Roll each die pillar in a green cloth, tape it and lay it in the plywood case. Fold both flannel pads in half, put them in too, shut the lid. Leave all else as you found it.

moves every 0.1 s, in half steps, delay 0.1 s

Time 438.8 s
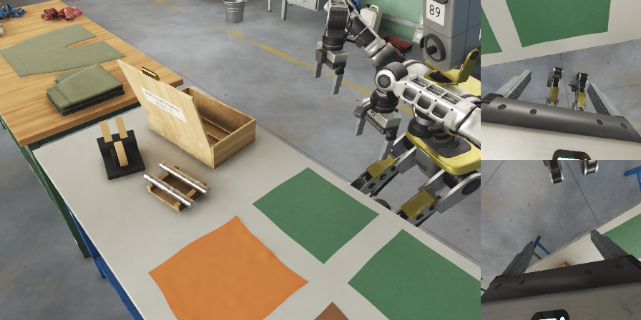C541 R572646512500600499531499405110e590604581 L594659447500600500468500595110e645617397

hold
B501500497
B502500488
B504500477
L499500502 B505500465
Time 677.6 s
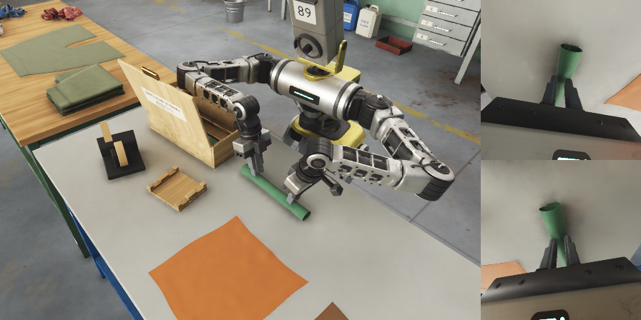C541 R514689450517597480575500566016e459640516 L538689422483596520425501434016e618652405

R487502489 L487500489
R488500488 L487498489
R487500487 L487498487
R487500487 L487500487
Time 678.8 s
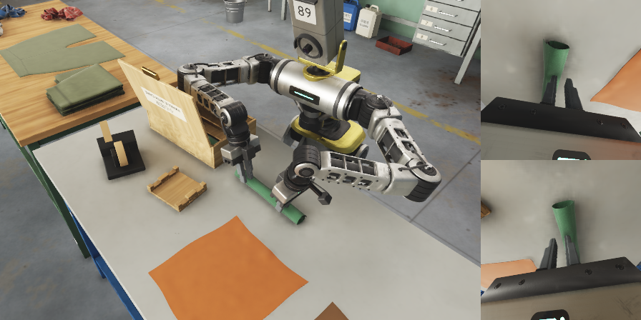C541 R505689442517597481575500566016e459642514 L530689414483596520425501434016e610651404

R497504496 Le500502500
hold
hold
L500490500
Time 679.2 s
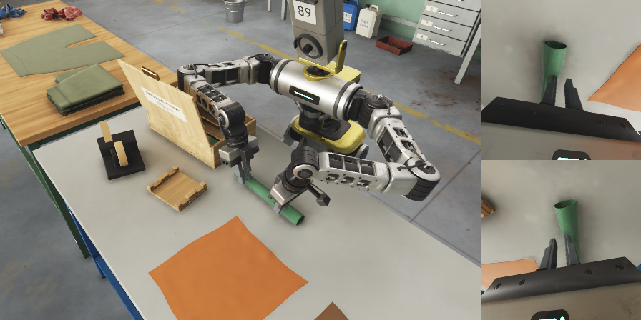C541 R505689441517597481575500566016e459642514 L529689413483596520425501434016e609651404

L502480505501500503500
L509480522511500510500
L516488539520500519500
R500504500 L520498546525500521500
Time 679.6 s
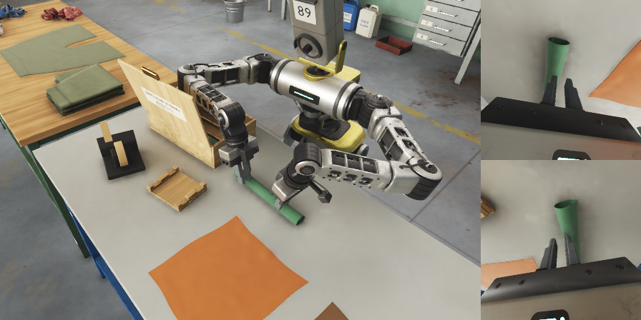C541 R504689441517597481575500566016e459642514 L530686416480595523425500434016e611651404

L520506546525500521500
L513512529515500514500
L505514509506500505500
L499512502
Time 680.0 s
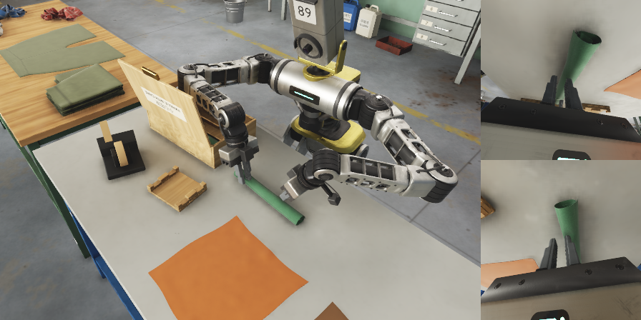C541 R504689441517597481575500566016e459642514 L534686424468587537425500434016e622655406

R500502500 L498510499
R502494501
R504484504
R515484514
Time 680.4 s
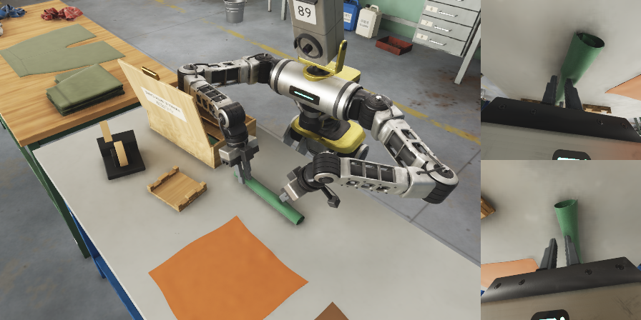C541 R505688441517597481575500566016e459642514 L534688424467586538425500434016e622656406

R528490525e499484506
R534496530
R534502530
R522512520 L500504500
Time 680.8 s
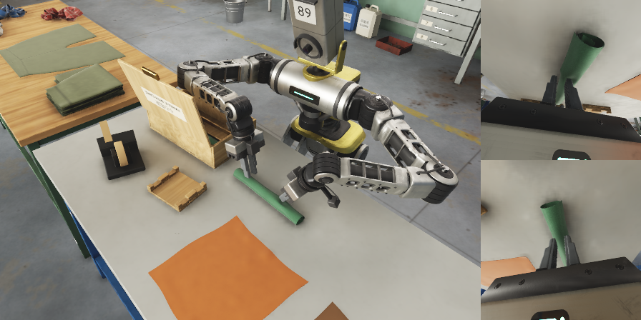C541 R510686446517597480575500566016e459639515 L534688424467586538425500434016e622656406

R508518506
R500516500
R499510497
R496504496 L496502496
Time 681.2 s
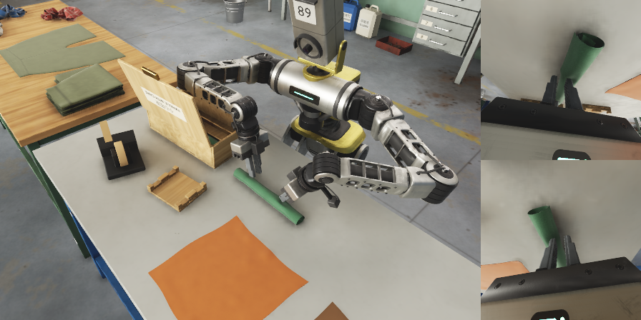C541 R513688448517597480575500566016e459640516 L534688424467586538425500434016e622656406

R491504491 L491502491
R487504489 L489502490
R489504490 L489502490
R487504489 L487504489
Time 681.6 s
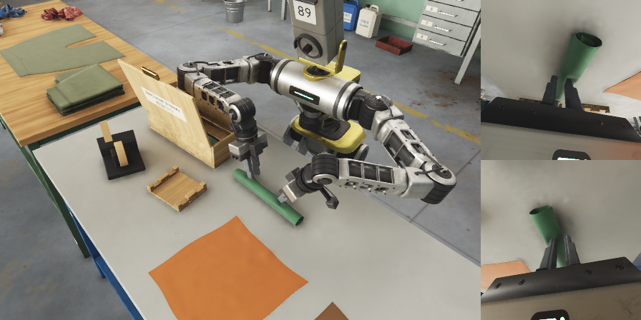C541 R511689447517597480575500566016e459640515 L532688423467586538425500434016e621656406

R487504489 L487504489
R489506490 L489504490
R489506490 L489504490
R489506490 L487504489
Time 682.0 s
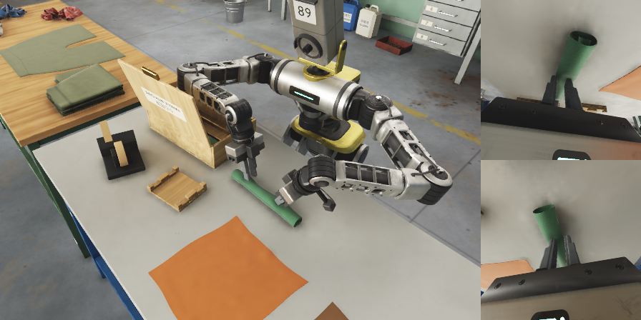C541 R509689445517596480575500566016e459641515 L530688421467586538425500434016e618656405

R487506489 L487504489
R487506489 L489504490
R489506490 L489506490
R488508492 L489506490
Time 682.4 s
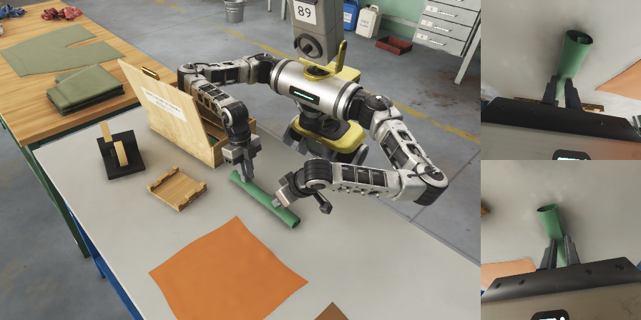C541 R506689443517597480575500566016e459641515 L527688419467586538425500434016e616656405

R490508493 L489506490
R494506495
hold
R498504499 L498504499
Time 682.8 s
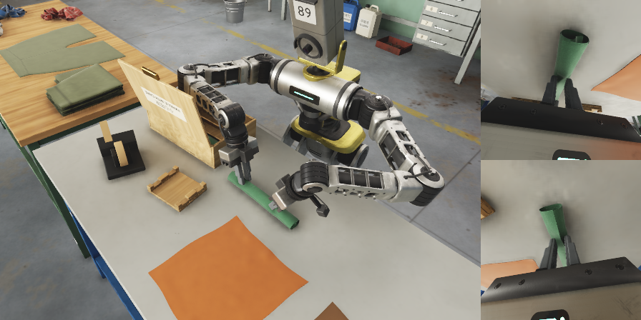C541 R504689441517597480575500566016e459642514 L525689417467586538425500434016e614656404

hold
R498502499
R497484501499500502500
R499464502499500506500
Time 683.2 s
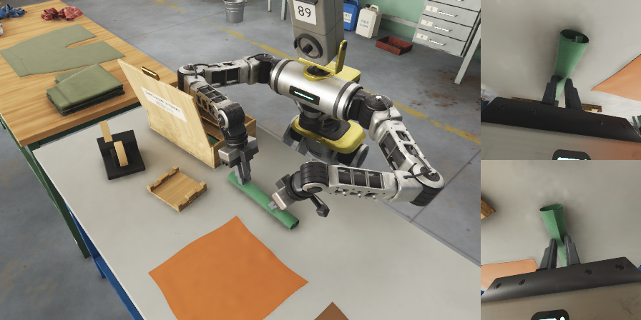C541 R504689441517597481575500566016e459642514 L525689417467586538425501434016e613656404

R511450505498500517500e516450490 L500504500500500500497
R521446508499498529500 L498504499500500500492
R517450506493500532500 L499504497500500500504
R507460504488502530500 L500508500498500499508
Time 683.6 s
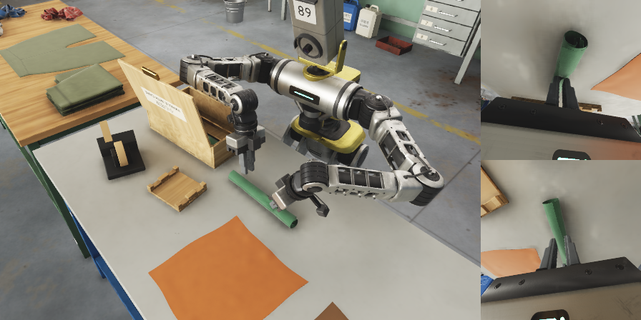C541 R507678442502598479574513567016e462633512 L525688417467586538425500434008e613656404

R493466501481504529500 L500506500
R484470496478502527500 L500502500500498500500
R479472492477500524500
R478472491475498523500 L500504500500500500500
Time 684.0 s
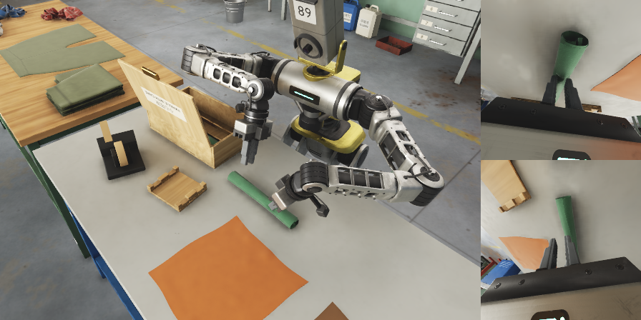C541 R505671442482592465570537562016e465625513 L525689417467586538425500434016e613656404

R478472491473496522500
R478470489473496522500
R480468490474494521500e498480521
R482466491472494520500
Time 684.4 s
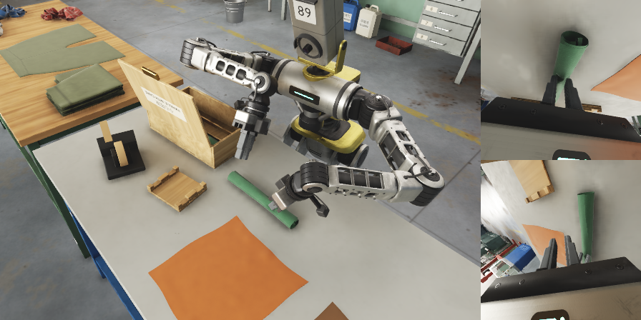C541 R500664440468579448560560554016e465621517 L525689417467586538425500434016e614657404

R484464492472494520500
R485462490473492518500
R487460491471492517500
R490456493470492516503
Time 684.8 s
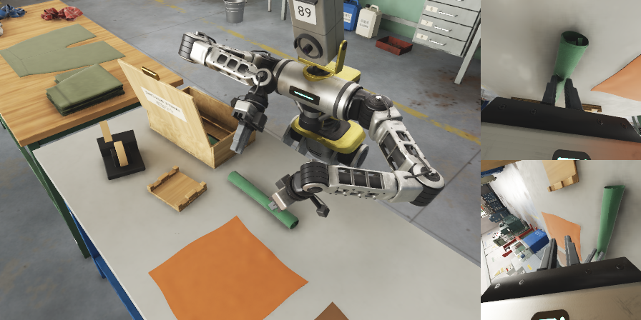C541 R497656438462561431547577542016e463618522 L525689417467586538425500434016e614657404

R490452493469490514500
R488450492468490511500
R487448494469490509500
R488444496468490506500e485506535
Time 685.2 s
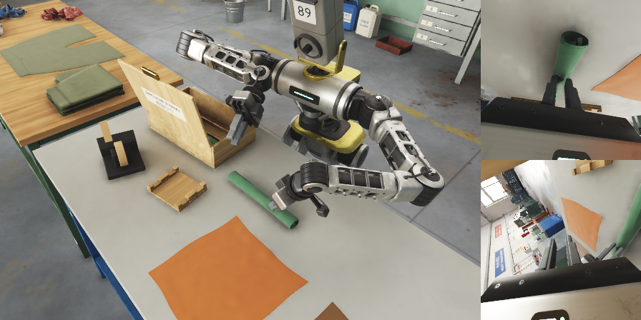C541 R495646437462539416537590525019e460618528 L525689417467586538425500434016e614657404

R487442500467490504500e482510540
R486442502467488504500e480516541
R486442506469486505500
R488440512469486505500
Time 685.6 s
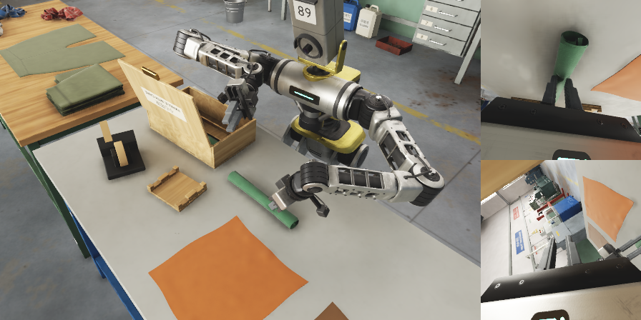C541 R492633437468516407532595506019e457621536 L525689417467586538425500434016e614657404

R487442518469486505500
R485444522470486507500
R483444530471486510500
R484446537471484513500
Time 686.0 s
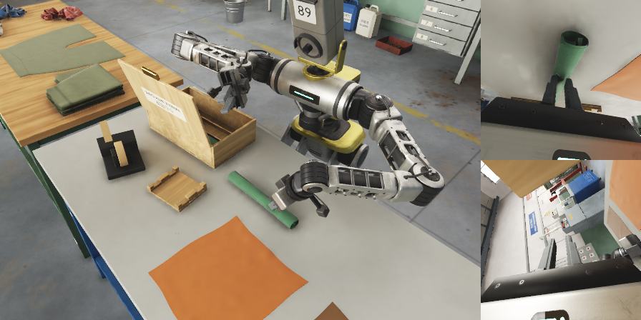C541 R489620441478493403528595487019e452627546 L525689417467586538425500434016e614656404

R483452543472484515500
R482460549476484517500
R481472560481480520500
R478488567487478522500
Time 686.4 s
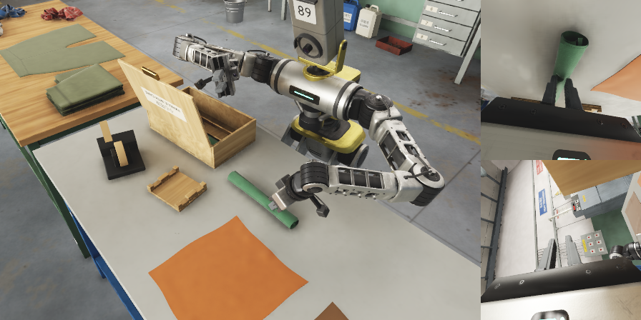C541 R485610452492473404519594472019e450635561 L525689417467586538425500434016e614656404

R466508568497480521500
R454522566505482516500
R441524565508486511500
R434522561510490507500
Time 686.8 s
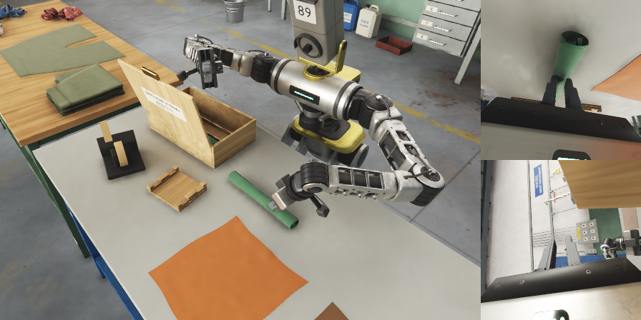C541 R477613467509472405510596473019e456645585 L525689417467586538425500434016e614656404

R432520560509492504500
R432518565507494504503
R433516567505496503500
R437518569505496503500
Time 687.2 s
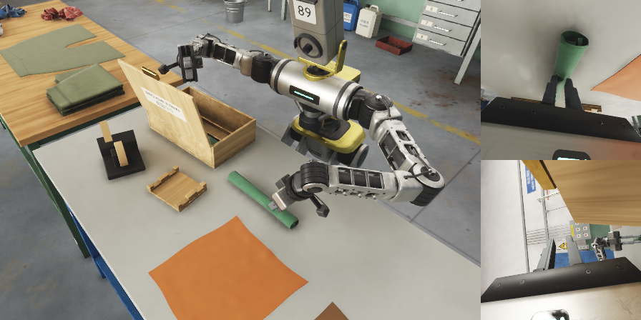C541 R462617481515478404508597479022e465649600 L525689417467586538425500434016e614656404

R441520574505494503500
R445522575507494504500
R447524576510492503500
R448526577511488505500
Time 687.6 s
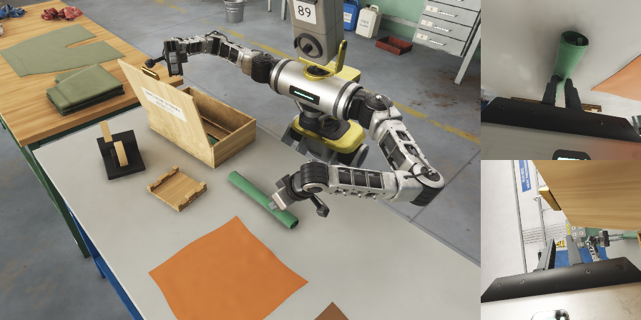C541 R450621497519483403506598484022e474650609 L525689417467586538425500434016e614656404

R444526573515488510500
R439524566522492515500
R432524556528498516500
R428526547530504515500
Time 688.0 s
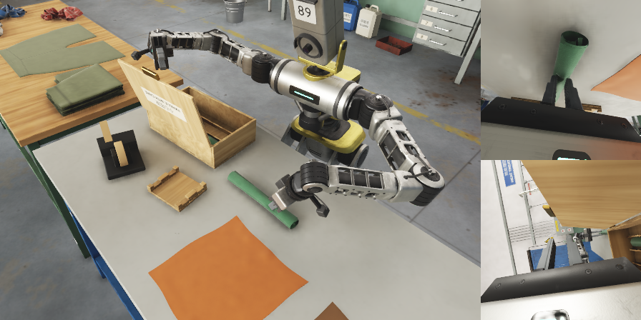C541 R437626513526498403499600497022e475649610 L525689417467586538425500434016e614656404

R424528541530510512500
R424530536531514509500
R425536534531514504500
R426540532530516502500
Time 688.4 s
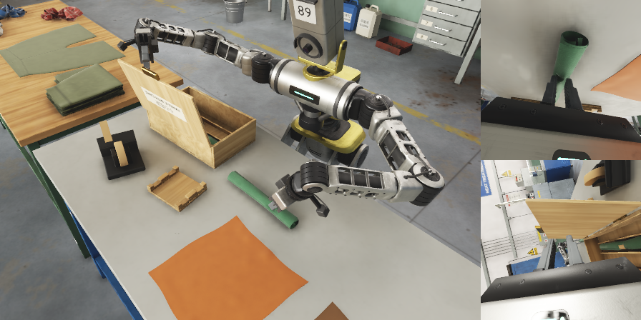C541 R423632521519519404492598518022e470648606 L525689417467586538425500434016e614656404

R429546527531516500500
R435550524531516500500
R440550517533514501500
R445546513532512503500
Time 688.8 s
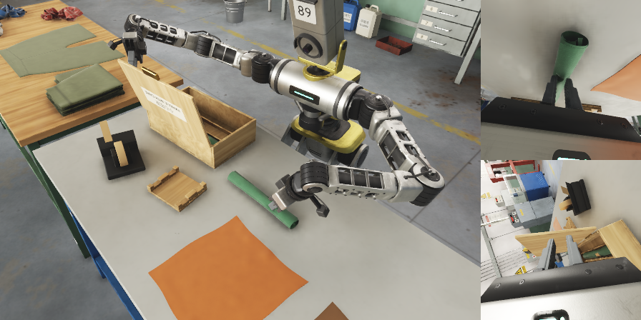C541 R406643528507544410496590543022e464648599 L525689417467586538425500434016e614656404

R444540501532512503500
R441536489531514500500
R441528462521510497500
R442522436511504496500
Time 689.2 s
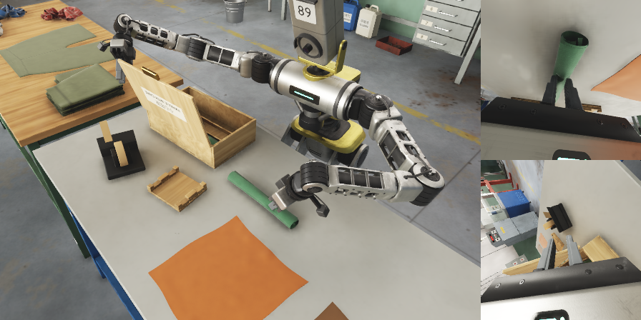C541 R395650528501561421499579561022e457648588 L525689417467586538425500434016e614656404

R453524419505496498500
R468528411505490503500
R485528408505484509500
R499528408503480513500
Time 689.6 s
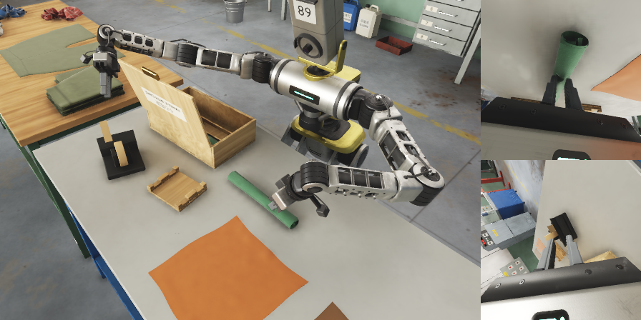C541 R385657510504566425498575566022e450644567 L525689417467586538425500434016e614656404

R507528414501476516500
R510528420500472518500
R512524439499476515500
R511516456499484511500
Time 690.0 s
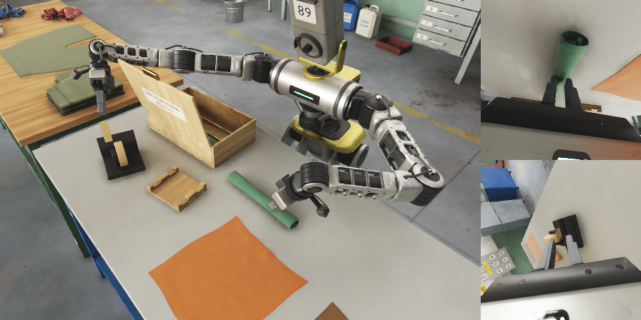C541 R386663492510568427477573564022e448643551 L525689417467586538425500434016e614656404

R506508479499492506500
R502504492
hold
R499500502500500500500
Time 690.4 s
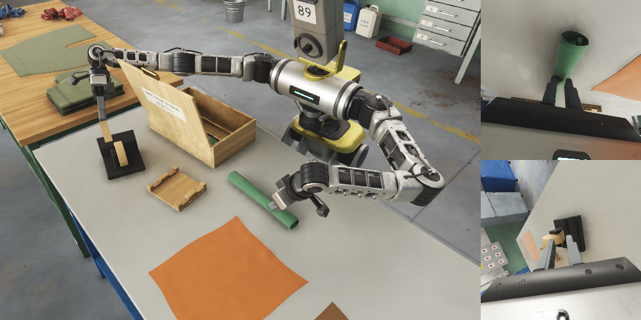C541 R387665488511568428470572563022e449644547 L525689417467586538425500434016e614656404

R500500500
R502504496
R504510491500500500495
R504512491
R504512491500500500497
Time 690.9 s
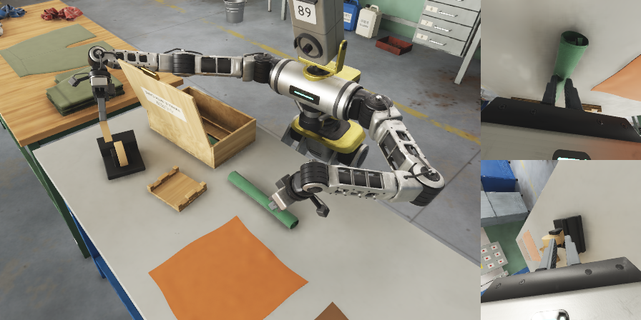C541 R388665487511568428470572563017e448645548 L525689417467586538425500434016e614656404

R505512489
R504512491
R503510495
hold
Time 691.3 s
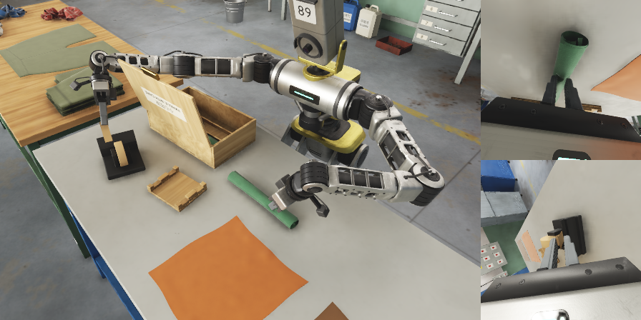C541 R389668485511568428470572563014e448647550 L525689417467586538425500434016e614656404

hold
hold
R498500499500500500486
hold
hold
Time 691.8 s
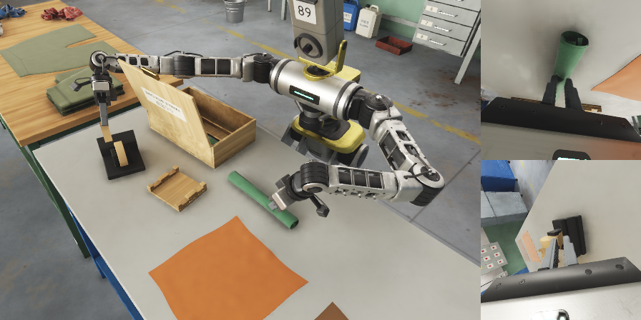C541 R389669485511568428470572563001e448648550 L525689417467586538425500434016e614656404

R500500500
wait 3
R502500496
R504498491498500499500
R504496488
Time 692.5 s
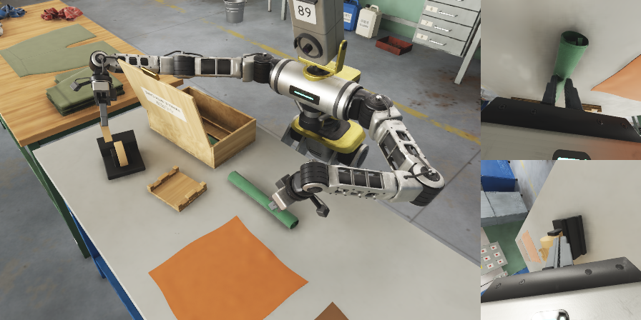C541 R389668485511568428470572563001e448648550 L525689417467586538425500434016e614656404

R504496488498500499500
R505496489496500498500
R505498489
R504498491498500499500
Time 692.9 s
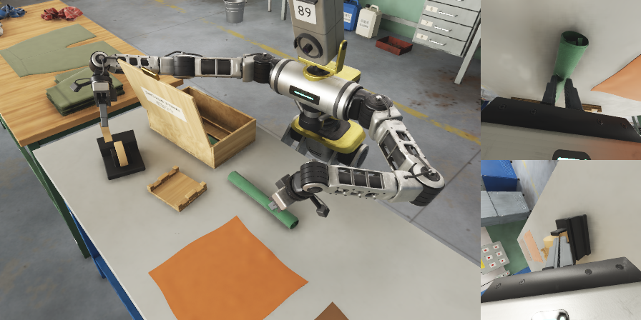C541 R390667482512566426471574561001e448648550 L525689417467586538425500434016e614656404

R505496489498500499500
R505496489496500498500
R505494489496500498500
R505492489496500498500
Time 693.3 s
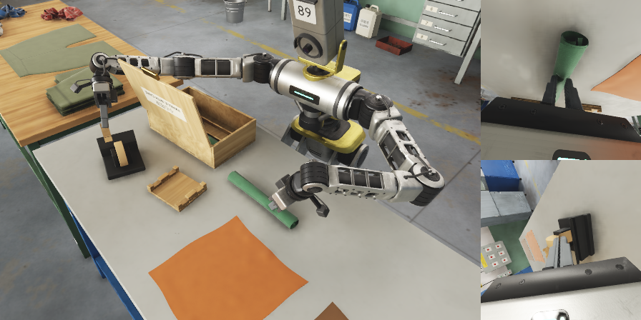C541 R391667480513565425471575560001e448649550 L525689417467586538425500434016e614656404

R504494488496500498500
R504492488495500497500
R504488493495500497500
R503488495496500498500
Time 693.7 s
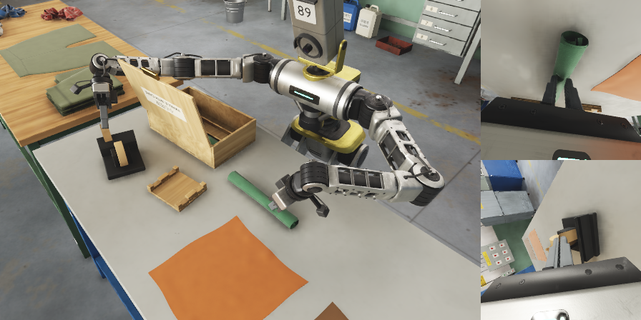C541 R392666478513563423473577558001e448649549 L525689417467586538425500434016e614656404

R502488496496500498500
R501486498
R499488502498500499500
R500488500498500499500
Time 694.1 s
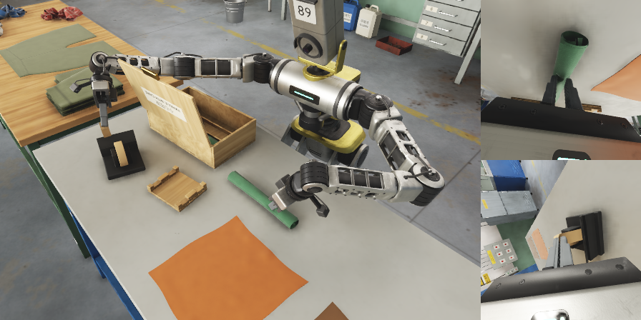C541 R392663477514561422474578556001e448648549 L525689417467586538425500434016e614656404

R499490502496500498500
R499490502
R498490504
R499490502
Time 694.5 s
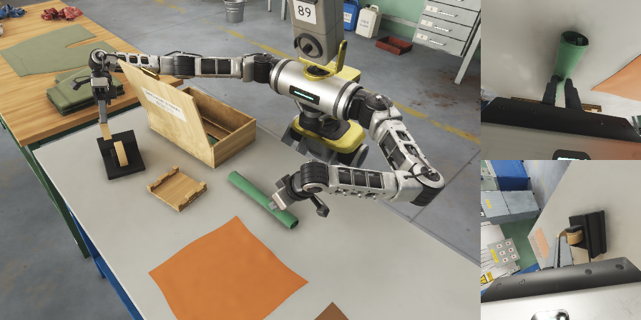C541 R392660478515559421474580555001e448647549 L525689417467586538425500434016e614656404

hold
R500498500
R500500500498500499500
hold
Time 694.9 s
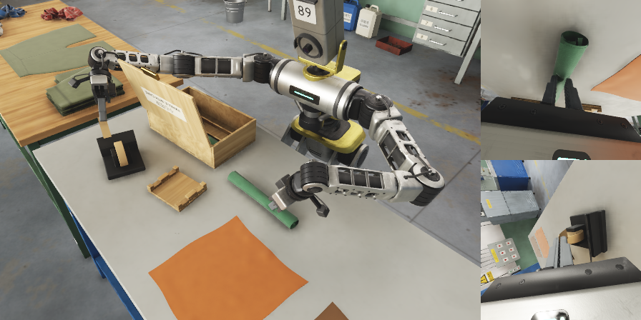C541 R392659478515559421474580555001e448646548 L525689417467586538425500434016e614656404

hold
hold
R489496517504504497500
R479490539507510495500
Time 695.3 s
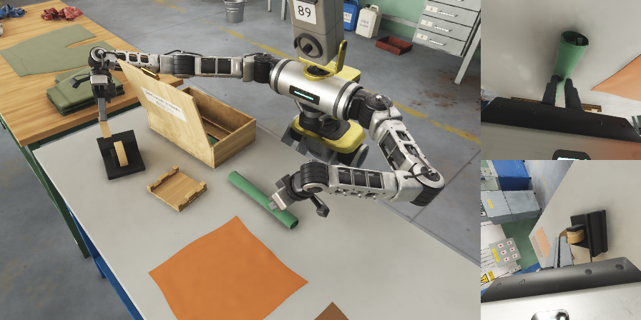C541 R392659478515558420474580554001e448646549 L525689417467586538425500434016e614656404

R473478563509516491500
R473474582511518487500
R478478590509518487500
R488486588506518487500
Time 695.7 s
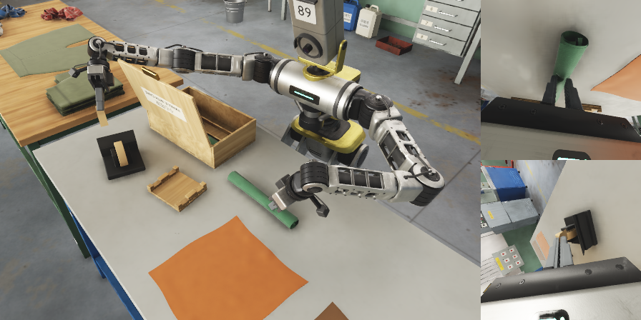C541 R387655491511563423485578561001e449640549 L525689417467586538425500434016e614656404

R497492592504516493500
R508492596501512498500
R521484593500508500500
R531476587499508502500
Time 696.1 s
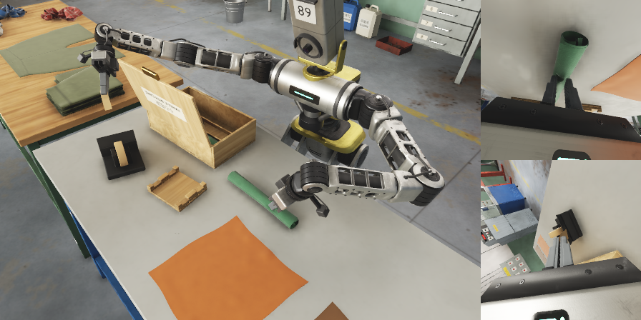C541 R386652511505564424497577564001e450643566 L525689417467586538425500434016e614656404

R536466580498514504500
R538456577496518503500
R541450571493520501500
R544448564490522502500
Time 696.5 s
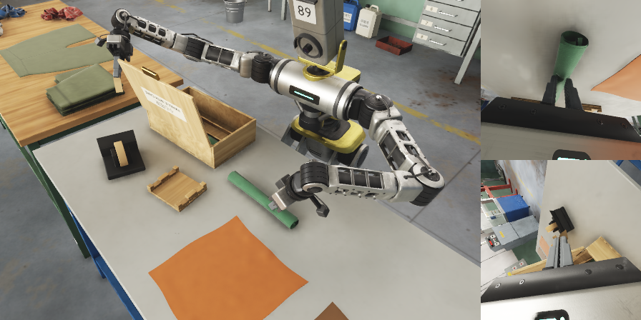C541 R394645529496563423502578563001e457646587 L525689417467586538425500434016e614656404

R554444549488520507500
R566444528486514511500
R572450493483500512500e544510551
R575458461482486513500e528512529
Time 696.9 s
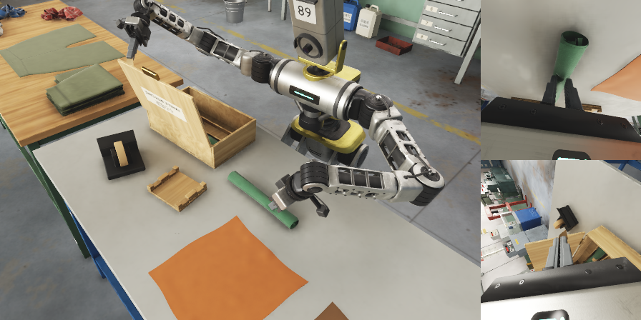C541 R406633540481556419506583555001e469648604 L525689417467586538425500434016e614656404

R575470443479476510500e519510520
R575480443478474505500e516506517
R570486445477474497500e512506512
R566488448477474493500e509506509
